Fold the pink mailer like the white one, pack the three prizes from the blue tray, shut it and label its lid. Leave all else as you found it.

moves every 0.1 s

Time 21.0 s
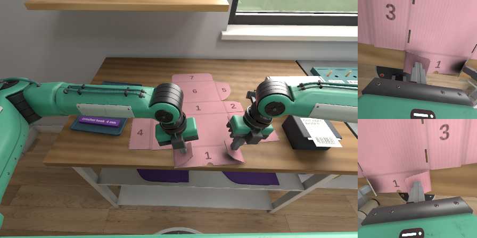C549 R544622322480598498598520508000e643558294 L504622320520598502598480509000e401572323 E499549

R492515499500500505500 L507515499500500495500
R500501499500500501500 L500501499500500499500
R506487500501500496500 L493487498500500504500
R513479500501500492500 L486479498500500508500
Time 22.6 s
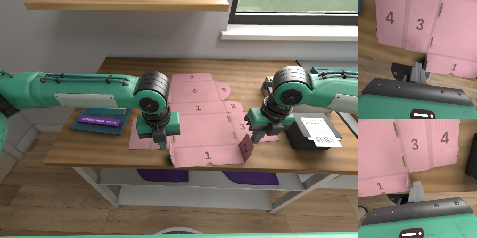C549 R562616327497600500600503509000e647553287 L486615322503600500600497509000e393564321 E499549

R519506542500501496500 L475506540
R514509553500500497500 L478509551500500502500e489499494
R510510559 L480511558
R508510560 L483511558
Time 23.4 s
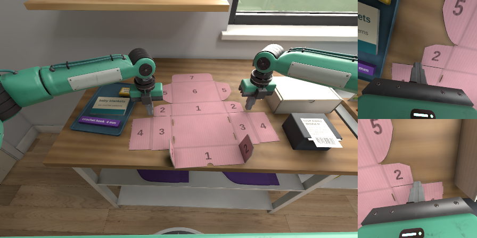C549 R570626373500600499600500508000e634555304 L471625366500600499600500508000e390566319 E499549

R503514521e488512513 L495515521
R501510507 L498510507
R499505499 L500505499
hold
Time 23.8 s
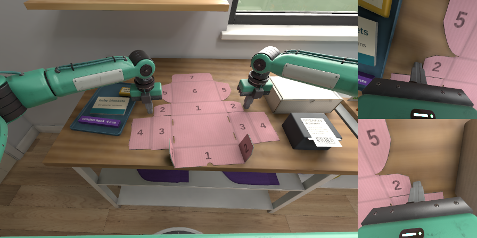C549 R570629377500600500600500508000e631558307 L469628371500600500600500508000e392568320 E499549

R499501499
hold
R498501499 L501502498
R493501499 L505501498
R489500498 L508500498
R490498499 L508499498
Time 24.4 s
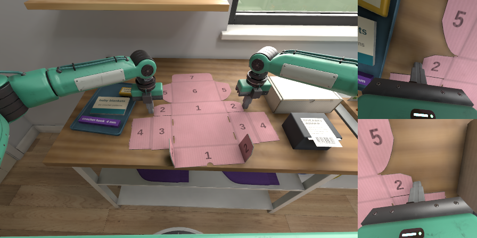C549 R568629377500600500600500508000e630558308 L471628371500600500600500508000e393568320 E499549

R495496499 L504496498
R496491499 L504491498
R495485498 L505485498
R492481498 L508482499
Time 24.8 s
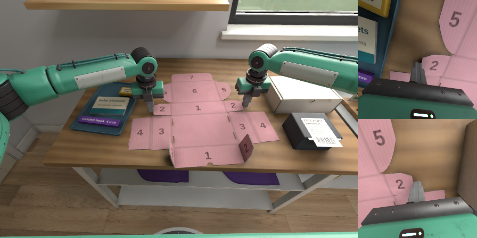C549 R568626377501600500600499508000e630557307 L471625370499600500600501509000e393566320 E499549

R490480498 L510480499
R487481498 L512481499
R488483498 L512483499
R499491499 L500491498
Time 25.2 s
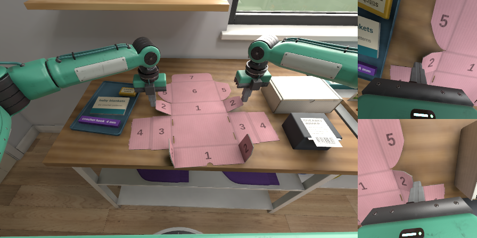C549 R565618376501600500600499508000e629554309 L474617371499600500600501509000e396563322 E499549

R513502500 L487502497e488500494
R517514500 L483515497e488504494
R512522499e504508498 L487522498e493511496
R504522499 L495522499e500514499
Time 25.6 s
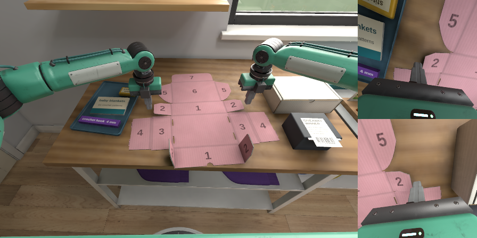C549 R570624377500600500600500508000e631556306 L469623370500600500600500508000e391565320 E499549

R497514500 L502514500e505508502
R492505499 L507505499
R490494498 L509494499
R488482498 L511483500
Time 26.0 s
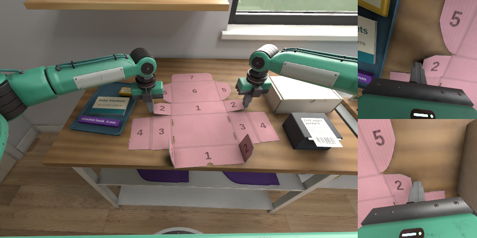C549 R568626376500600500600500508000e630557307 L471626370500600500600500508000e393566320 E499549

R486475498 L513475500
R480474498 L519474500
R474476498500500501500 L526476501
R467484497500500504500e486493511 L532484502500500496500
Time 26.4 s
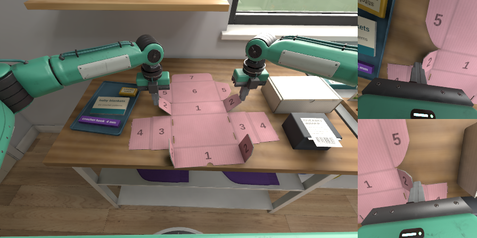C549 R561616376500600500600500508000e627553310 L479615371500600500600500508000e399562324 E499549

R464493497499500507500 L535494502501500492500e518501507
R468500497499500508500 L530500501501500492500e515506505
R475504497500500507500 L524503501501500493500e513509504
R478508497500500506500 L522508500501500493500e511512503
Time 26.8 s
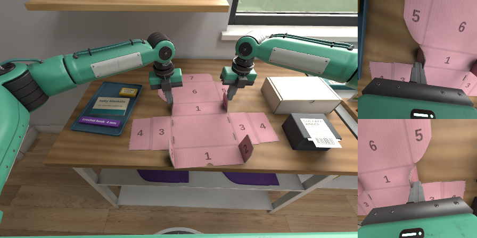C549 R548616375490599499599510508000e623554313 L492615372510600501599490508000e405564326 E499549

R480511497500500506500 L519511500501500494500e508511502
R482513498500500506500 L517513501500500494500
R484516498500500506500 L515516500500500494500
R488517499500500506500 L511518500501500494500
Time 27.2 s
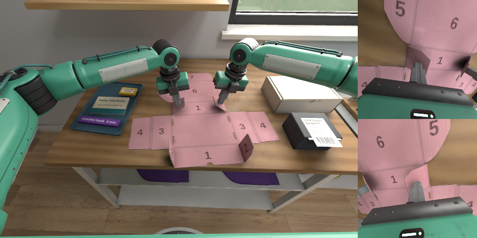C549 R540621374481598499598519508000e621558314 L499620372519598501598481508000e408568326 E499549

R492515499500500505500 L507516499501500495500
R499501499500500501500 L500502499500500499500
R506487499500500496500 L493486498500500504500
R513478500501500492500 L486478498500500507500
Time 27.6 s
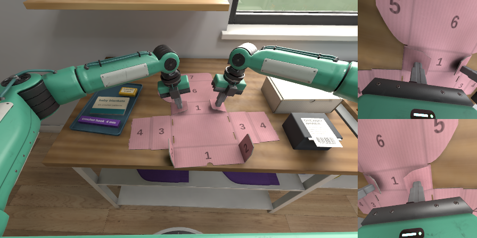C549 R539623374480598498598520508000e622559314 L500622372520598502598480508000e408570326 E499549

R518478500501500491500 L480478498499500509500
R522482501500500492500 L476483498499500509500
R524488501500500493500 L475488498500500507500
R523494501500500494500 L476494497500500505500
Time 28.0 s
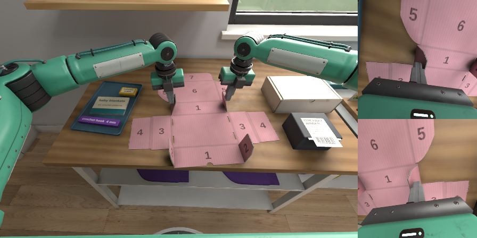C549 R548615375491600499599509508000e623554313 L491615372508600501599492508000e405564326 E499549

R520498500 L479498497500500503500e488493496
R512500500 L487500498e494497498
R505500499501500499500
hold
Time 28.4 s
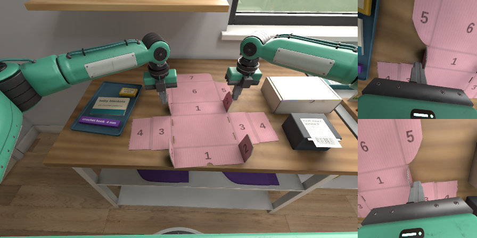C549 R554616375495600500600505508000e625554311 L485615371506600501600494508000e401563324 E499549

R499499499500500500500
hold
R501499498 L498500497
R513502491500500499500 L488502489500500501500
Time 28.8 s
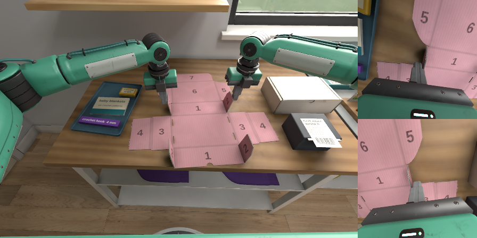C549 R554616375494600500600506508000e626554311 L485615371506600501600494508000e401563324 E499549

R527506482 L475506479
R540509474500500498500e530503472 L462509468500500502500
R548511469e534503465 L455511462499500502500
R552512467500500498500e535503459 L452511459499500502500
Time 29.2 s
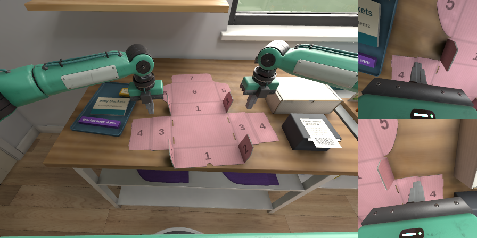C549 R571621366497600500600503508000e638556299 L471620359503600501600497508000e386565316 E499549

R552513467500500498500 L453513460499500502500
R546515471500500498500 L458516464499500502500e463504471
R536515477500500498500 L467516472500500502500
R520515487 L481514484
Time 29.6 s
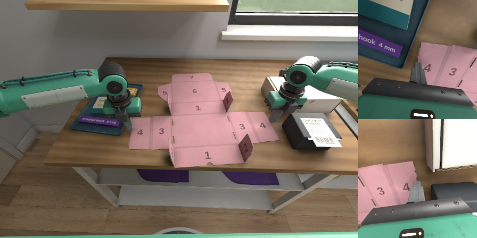C549 R590626354499600501600501508000e650557283 L453625344500600501600500508000e370566304 E499549

R507512495 L492512494
R500506500 L499507500499500500500
L500502500
hold
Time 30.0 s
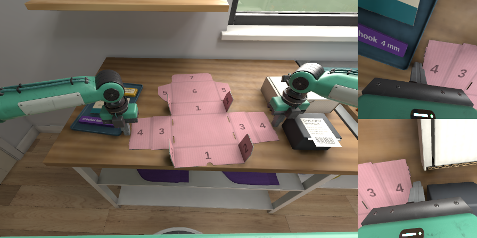C549 R592629353500600500600500508000e651558282 L452629343500600500600500508000e368567303 E499549

hold
R495501501 L504500501
R491500501 L507500502
R491498501 L506499502
R495496500 L503496500
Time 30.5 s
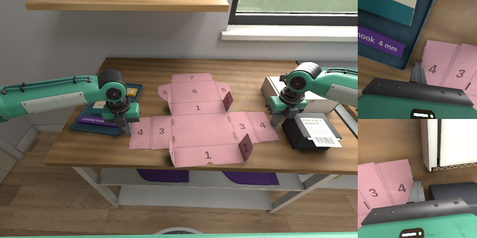C549 R591629354500600500600500508000e650558283 L453629344499600500600501508000e369567304 E499549

R495491500 L503491500
R494486499 L504486499
R492482498 L506483499
R490480498 L509481500
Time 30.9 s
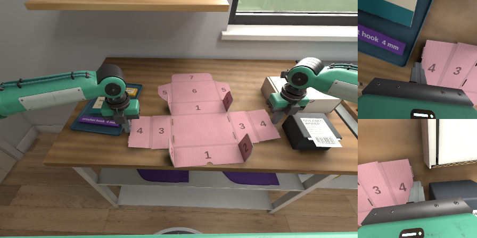C549 R590624353501600500600499508000e650557283 L453624344499600500600501508000e370566305 E499549

R487481499 L511481500
R488483499 L510483500
R500491500e499495501 L499491499
R512502500 L487502499
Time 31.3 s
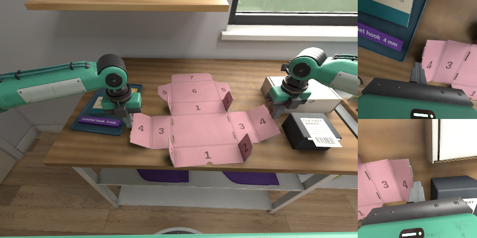C549 R588619353501600500600499508000e650555283 L455618344499600500600501508000e371563306 E499549

R515513500 L484514498
R511521500 L488522498
R504522500 L494522499
R498518499 L500517500
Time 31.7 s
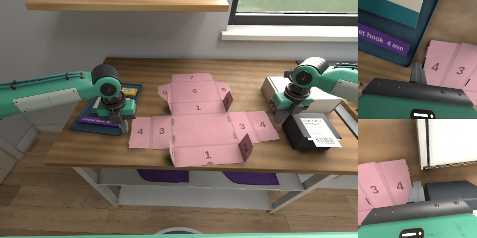C549 R593626354500600500600500508000e651558281 L450626343500600500600500508000e367567302 E499549

R494509499 L506510499
R492500499 L508501499e507498507
R492492498 L507492500
R493485498 L506484500
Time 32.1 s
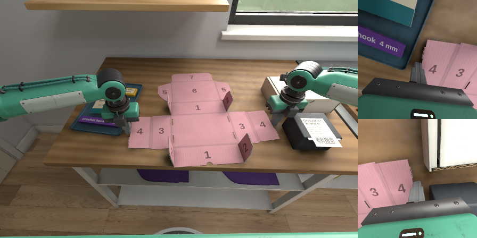C549 R590628353500600500600500508000e650558282 L453627343499600500600501508000e369567304 E499549

R491478499 L508479499
R487475499 L512475500
R481470498e494486509 L518470501
R474466497e491485514 L525466502e519486517
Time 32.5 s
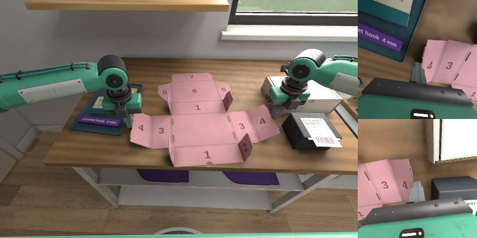C549 R586617353500600500600500508000e649554284 L457616344499600500600501508000e372562307 E499549

R464465497500500502500 L534466502501500498500e524484520
R456467496499500505500 L543467503501500495500
R450475496499500507500 L549475503500500493500
R445480496500500509500e483493523 L553481503501500491500
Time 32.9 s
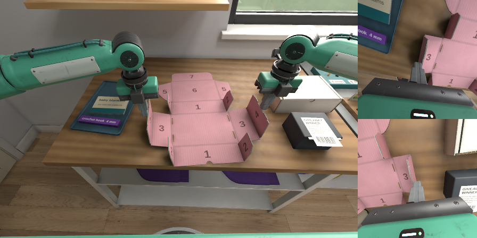C549 R569604352495600499600505508000e644550292 L474603345505600500600495508000e384557316 E499549

R443491495500500510500e481496524 L556492503501500490500
R445501495499500510500e480501524 L554502503501500490500
R449512495499500508500 L550511502501500492500
R460513496500500505500 L539513502501500494500
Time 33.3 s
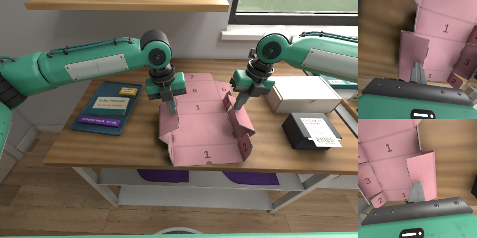C549 R546604350482598498598518508000e635550302 L497604347518598501598482508000e399560323 E499549

R489499498 L510499500500500498500
R519482500500500498500 L479482497500500502500
R540477501501500496500 L458477495500500504500
R549482502501500495500 L449483495500500505500
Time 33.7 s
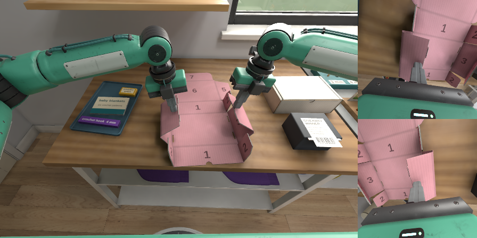C549 R550600350483599499598517508000e638549299 L493600347516599501598483508000e395558322 E499549

R552494503500500494500e518497477 L448494496500500506500e465491482
R549503504500500493500e515499480 L450503496499500507500e468494482
R544511503500500493500e513504483 L454511496499500506500e473501481
R536514501500500494500e510505486 L462515496499500505500
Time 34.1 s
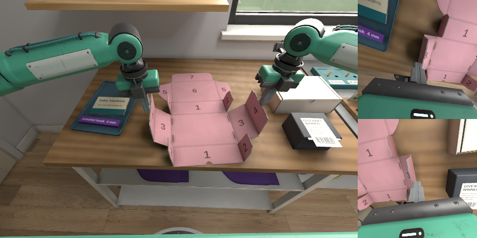C549 R571601352492600499599508508000e645549290 L472600345508600501599492508000e381556314 E499549

R521510500 L478510497
R507502500 L493503498
L499499499500500501500
hold
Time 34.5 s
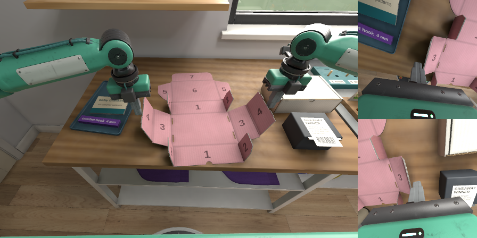C549 R577603352495600499600505508000e647549287 L466603344505600500600495508000e377557311 E499549

hold
R498484498501500497500 L499499489501500501500
R492470496500500495516 L498499478
R471475493497500496500 L498499468501500501500
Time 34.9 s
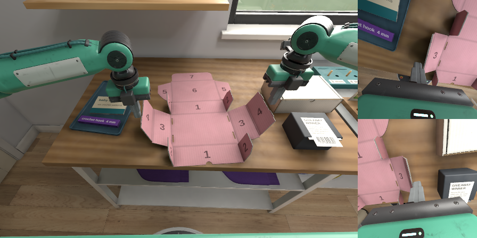C549 R576597352498600500600502508002e645547289 L466602340504600501600496508000e376557310 E499549

R448489491495500498529 L498499462501500502500
R437498492493500499500e462491544 L499499461502500503500
R436503492493500499524e459492543 L501500461
R441512493492500499500e458500540 L510502463501501501500
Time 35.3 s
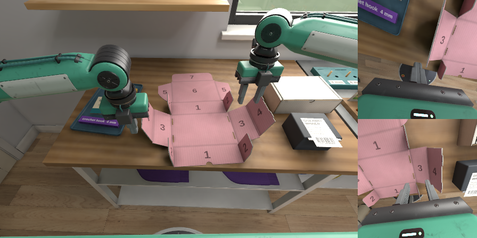C549 R552596348501600490600500508052e631544305 L467603324501600503600499508000e375556309 E499549

R448523495490500499529e457508537 L519505467501500501500
R459535500490500500500 L528507473501500501500
R470542504490500500529 L532508477501500501500
R476545504490500499500 L533509477
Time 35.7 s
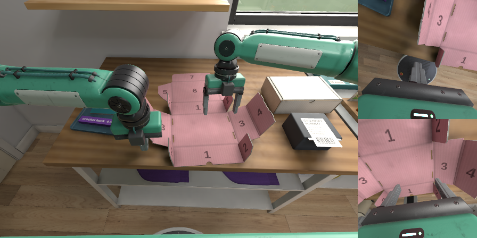C549 R533609348503597475600499508102e615550319 L477606312499600505600500508000e386557317 E499549

R479544503491500499506 L533510479501500500500
R485537502494500500500 L531516483
R493529501498500500500e488514506 L528521489501500499500e531511513
R499520500500500500500 L521522496e520510508
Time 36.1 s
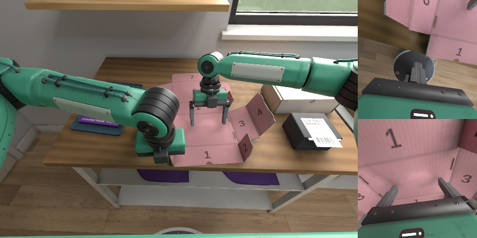C549 R527626349504594466600499508108e606559324 L490613305499600507600500508000e402560324 E499549

R500513499 L513520500e511511504
R500509499 L505512501e503509501
L501504502e501505499
hold
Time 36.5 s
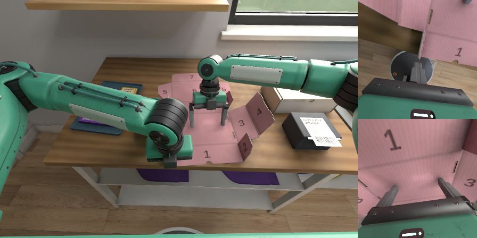C549 R526628350503594466600500508108e606560325 L494619306499600507600500508000e405564326 E499549

hold
hold
hold
hold
L499499501
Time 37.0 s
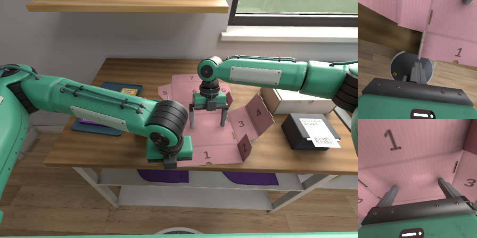C549 R526628350503594466600500508108e605561325 L494620307499600507600500508000e405565326 E499549

hold
L500499500
hold
hold
